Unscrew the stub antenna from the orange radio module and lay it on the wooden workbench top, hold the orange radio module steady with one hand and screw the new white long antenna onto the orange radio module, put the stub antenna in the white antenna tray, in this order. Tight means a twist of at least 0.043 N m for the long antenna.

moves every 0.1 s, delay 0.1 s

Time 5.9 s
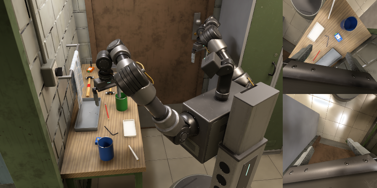C534 R604707666500600500418500443110e601639604 L462682508500600500418500443110e493618453

hold
R500499500 L500499500
R500495500e500495500 L500495500e500495500
R500490500e500490500 L500490500e500490500
R501485500e500485500 L501485500e499485500
R501482500e500482500 L501482500e499482500
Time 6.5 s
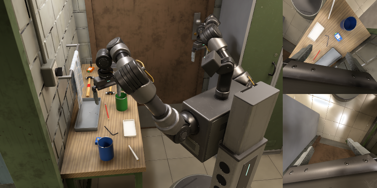C534 R604704666500600500418500443110e601637604 L462680509500600500418500443110e493616453

R500477500e501478500 L500477500e501478500
R500472500e502475500 L500473500e503475502
R500472500e503475500 L500472499e504474502
R501475500e501477500 L500475499e502476501
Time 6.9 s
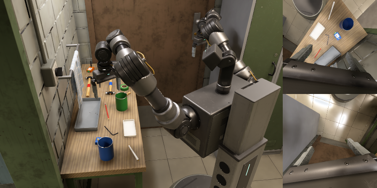C534 R604693666500600500418500443110e602626604 L462669508500600500418500443110e494605454

R500478500e500478500 L500477500e500478500
R499479500e500478500 L500478500e499478500
R499478500e500477500 L500478500e500478500
R500476500e500477500 L500477500e500477500
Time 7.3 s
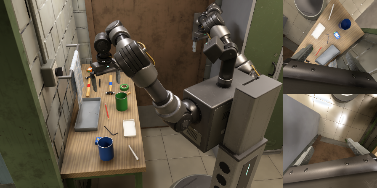C534 R604686666500600500418500443110e602619604 L462661508500600500418500443110e494599454

R501477500e499477500 L500477500e500477500
R501477500e499477500 L500477500e500477500
R500477500e500477500 L500476500e500477500
R499477500e500477500 L500477500e500477500
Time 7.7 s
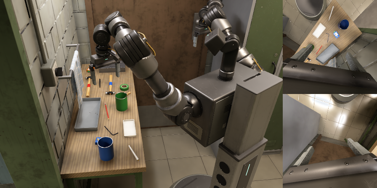C534 R604676666500600500418500443110e602610604 L462651508500600500418500443110e495589454

R500479499e499478500 L500479500e499478499
R500477499e499477500 L500478500e500478499
R500476500e500477500 L500476500e500477500
R500476500e501476500 L500476500e501476500
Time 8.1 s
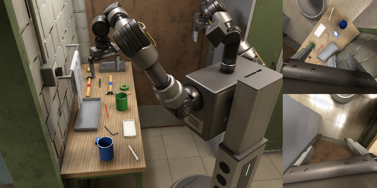C534 R604666666500600500418500443110e602599604 L462641509500600500418500443110e494578454

R501477500e501476500 L501476500e500477500
R501477500e500477500 L501477500e500477500
R500478500e500478500 L500478500e500478500
R500479500e499478500 L500479499e499478499
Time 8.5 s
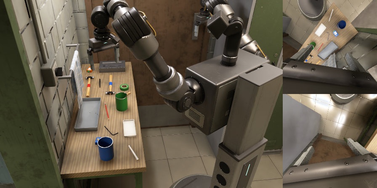C534 R604658666500600500418500443110e602592604 L462633509500600500418500443110e495571454

R500477500e500477500 L500477500e500477500
R500477500e499478500 L500477500e500477500
R500477500e500477500 L500477500e500477500
R500478500e500477500 L500478500e499478499
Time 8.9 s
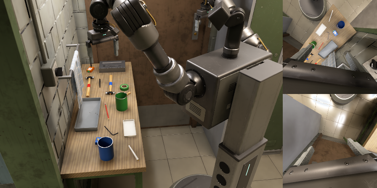C534 R604649666500600500418500443110e602583604 L462624508500600500418500443110e495562454

R500479500e499478500 L500479500e498479499
R500483500e496481500 L500483500e496481497
R500488500e496486500 L500489500e497486497
R500494500e498492500 L500494500e499492499
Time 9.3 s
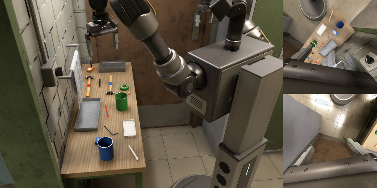C534 R604641666500600500418500443110e601574604 L462616508500600500418500443110e494553454

hold
hold
hold
hold
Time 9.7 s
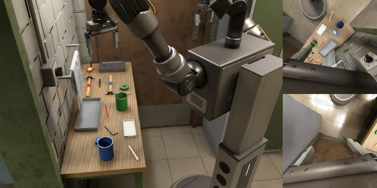C534 R604641666500600500418500443110e601572604 L462616509500600500418500443110e493551453

hold
hold
R501500501500501500500
R503501505501504500500
R505504510503508500500e496507503
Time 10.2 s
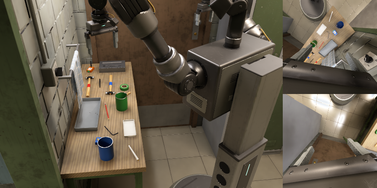C534 R604641667500600500416500445110e601572604 L462616508500600500418500443110e493551453

R507506515505512500500e492512505
R509508520507516500500e491515507
R512508526510520501500e490518508
R515508530512523501500e488522509
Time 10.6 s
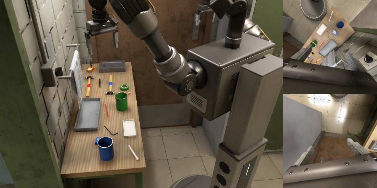C534 R607643673501600508408504460110e599576606 L462616508500600500418500443110e493551453

R517507534514525501500e487526510
R517504537516525502500e486529510
R516500540519525502500e485532510
R513495542522524503500e483535508
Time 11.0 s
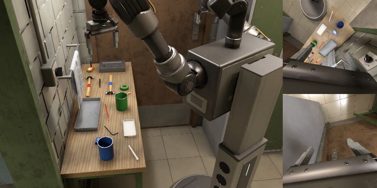C534 R614645686504596526400506494110e595586610 L462616509500600500418500443110e493551453

R508491541523522504500e483539507
R501487539524519506500e483541506
R492484537525515507500e483544505
R481482534525511508500e483547503
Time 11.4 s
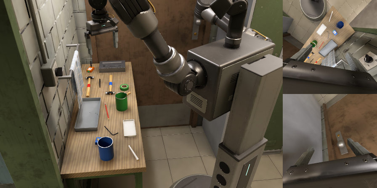C534 R615641704510582556404494526110e587604614 L462615509500600500418500443110e493551453

R469482528523506509500e484547500
R458485522520501510500e486545498
R447489514517496511500e487545495
R439495506514493512500e488546494
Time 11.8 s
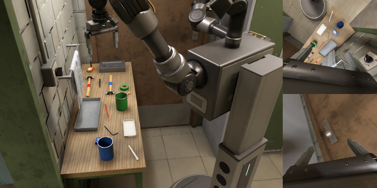C534 R603635713505567574407476527110e583618614 L462616509500600500418500443110e493551453

R433502499510491511500e489545492
R430510491506489511500e492544491
R430516484502488510500e493541490
R433521479500487509500e495538489
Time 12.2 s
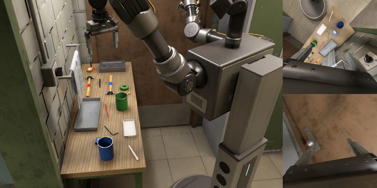C534 R576637712486557581409460512110e579635611 L462615509500600500418500443110e493551453

R440523476497488507500e496533490
R447524475496489506500e497528490
R455524475495491505500e498524491
R464520478495492504500e499518493
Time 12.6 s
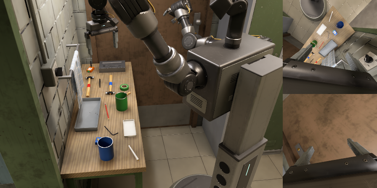C534 R551647701467558574413451500110e577650606 L462616508500600500418500443110e493551453

R474516482496494503500e500513495
R484511488497496502500e500511496
R492506494
hold
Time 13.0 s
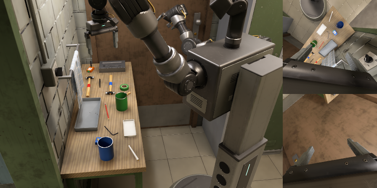C534 R543652696462561570414448497110e577654604 L462616508500600500418500443110e493551453

hold
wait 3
R501499500
hold
hold
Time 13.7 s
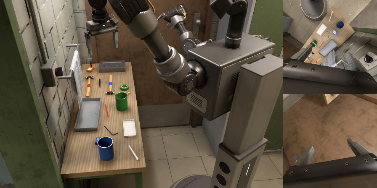C534 R543652696461561569414448497110e577655604 L462616508500600500418500443110e493551453

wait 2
R500497500
R499492499502501501500
R498486499504501501500e501501501
R495480497505501501500e502503502
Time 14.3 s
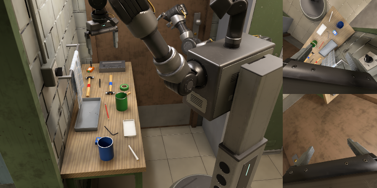C534 R543651696461560570415448497110e576654604 L462616509500600500418500443110e493551453

R494474496507502502500e503502503
R491469494508502503500e502501502
R488467491509502503500e502504501
R485463486510502504500e503503502
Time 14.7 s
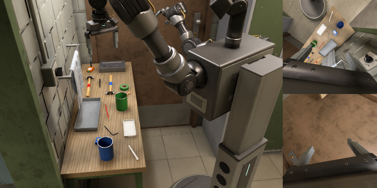C534 R540640694462551577416446494110e577655605 L462616509500600500418500443110e493551453

R480462481512501504500e502503501
R477462475512499504500e503505502
R472465469513498505500e504506502
R468467463513496505500e505507503
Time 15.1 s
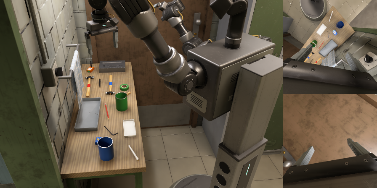C534 R531625685460536584419443486110e579656606 L462616508500600500418500443110e493551453

R464474457512495505500e505508502
R462480451512493505500e506509503
R459488444511491504500e506509503
R459498440510489503500e506509503
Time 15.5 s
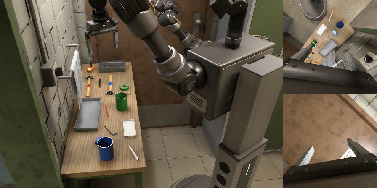C534 R517615668452519586424441471110e580659607 L462616508500600500418500443110e493551453

R459506436509488503500e507508504
R462514434507487504500e508508505
R466520432506486505500e508506506
R471524433504486505500e509504507
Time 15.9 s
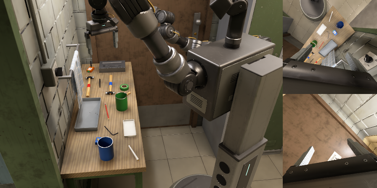C534 R503617646440508580432442455110e582661608 L462616508500600500418500443110e493551453

R476529434502485504500e510501509
R482535437500485503500e511499510
R488542442499485502500e511499511
R493548447497485501500e512499512
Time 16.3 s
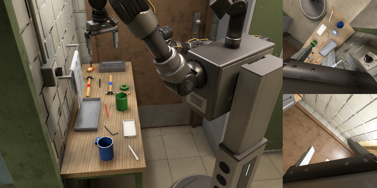C534 R493629620426501567445441441110e586660612 L462616508500600500418500443110e493551453

R499551453495486500500e513499512
R504552460494488498500e513497511
R509553466493489496500e511498510
R512552472493491495500e511499509
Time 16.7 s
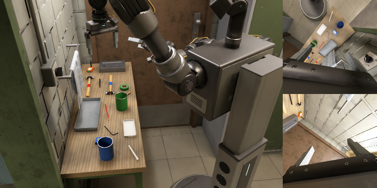C534 R492651599414505551458437435110e591658617 L462616509500600500418500443110e493551453

R515549477493493495500e509500507
R516544483493494495500e509499508
R515538487494495495500e509498508
R514531491495497495500e508499506
